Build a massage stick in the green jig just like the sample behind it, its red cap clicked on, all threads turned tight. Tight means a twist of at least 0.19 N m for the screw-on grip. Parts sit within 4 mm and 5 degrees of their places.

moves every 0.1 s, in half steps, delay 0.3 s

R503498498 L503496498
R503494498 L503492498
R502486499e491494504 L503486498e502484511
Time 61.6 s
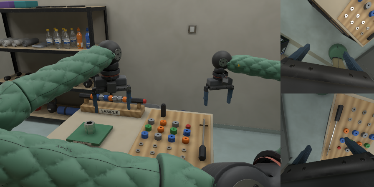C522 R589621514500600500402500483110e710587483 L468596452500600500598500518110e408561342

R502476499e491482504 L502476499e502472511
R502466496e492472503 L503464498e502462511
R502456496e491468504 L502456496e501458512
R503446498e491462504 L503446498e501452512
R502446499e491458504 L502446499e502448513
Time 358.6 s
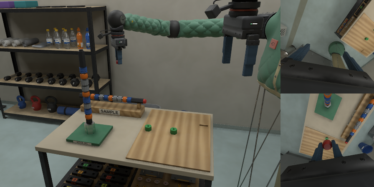C522 R465574550500600500467500594029e552544643 L557542399500600500493500600110e660507327

R420430496
R418442497
R420456496
R431474498
R442486500
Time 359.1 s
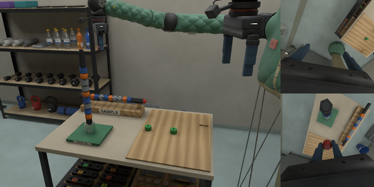C522 R443555549501600500466501594029e544531625 L557542399500600500493500600110e660507327

R462494501
R479498502
hold
hold
R503498505
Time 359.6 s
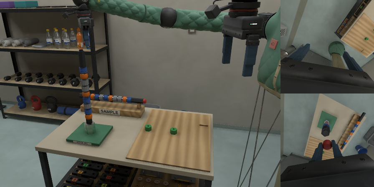C522 R428550548500600500467500594029e539523607 L557543399500600500493500600110e660507327

hold
hold
hold
hold
hold
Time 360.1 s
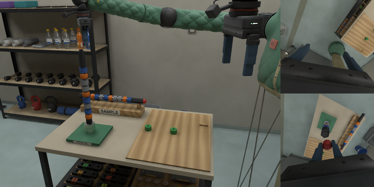C522 R427551548500600500466500594029e539523605 L558542399500600500493500600110e660507327

hold
R496502501
R487508495
R479514490
R478516488
R484516494
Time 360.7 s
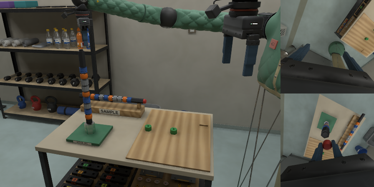C522 R426551548500600500466500594029e538523604 L558542399500600500493500600110e660507327

R494514499
R502512503500500500500
R506510506
R505506504
hold
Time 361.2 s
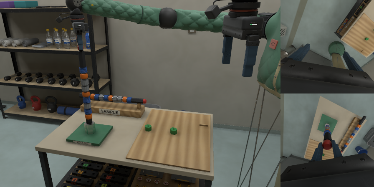C522 R421556545500600500467500594029e537523596 L557543399500600500493500600110e660507327

hold
hold
hold
R505500504
R505504504
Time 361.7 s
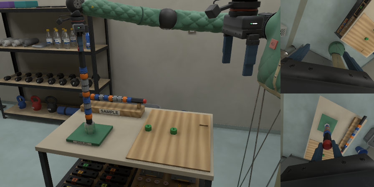C522 R421557545500600500466500594029e537524595 L557542399500600500493500600110e660507327

R505508504
R504512502
R504516502
R504518502
hold
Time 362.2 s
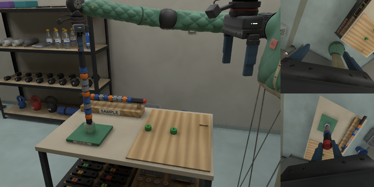C522 R421557545500600500466500594029e537524596 L558542399500600500493500600110e660507327

hold
R502510503
R502504503
R504498502
R507494503
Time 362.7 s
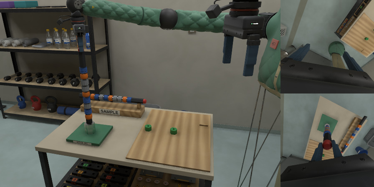C522 R421558545500600500466500594029e537524595 L558542399500600500493500600110e660507327

R507492503
hold
hold
hold
hold
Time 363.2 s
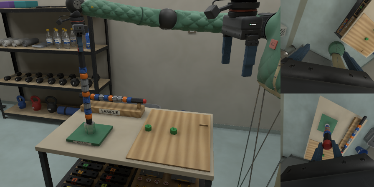C522 R420558545500600500466500594029e537524595 L557543399500600500493500600110e660507327

R507492503500500500536
hold
hold
hold
R504500502
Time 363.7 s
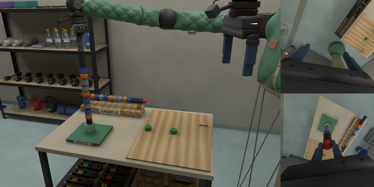C522 R421558545500600500466500594029e537524596 L557542399500600500493500600110e661507327

hold
R502498503
R504488502
R507472503
R511448502
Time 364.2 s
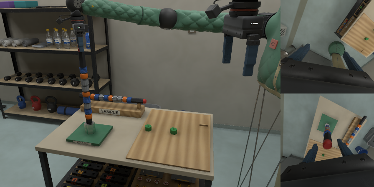C522 R421557545500600500466500594065e537524595 L558542399500600500493500600110e660507327

R516432502
R531434499
R549454498
R572472500
R594484497
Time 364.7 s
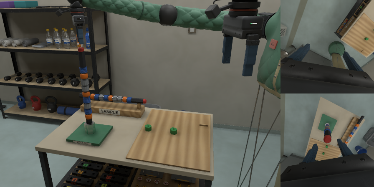C522 R422546545500600500466500594065e537519595 L558542399500600500493500600110e660507327

R605490495e520500576
R608490492e525472573
R604492493e523474559
R594492492e517492544
R577496492e511496527
